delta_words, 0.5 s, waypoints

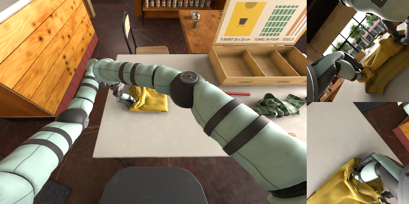R -96 475 298, 75 66 0, -66 75 1, 0, tips 13 35 102, 17 47 105, 3 47 104. L -94 473 427, 61 79 0, -79 61 0, 1, tips 12 -27 106, 21 -41 105, 4 -41 107. Base. Head 0 46. Camera 1280, 0 85 53, 100 0 0

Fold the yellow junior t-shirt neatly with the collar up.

R left 2 down 1t501507497i500494498m500499499 L left 3 away 1 tipaway 0 close 1t502480493i496510495m500508495
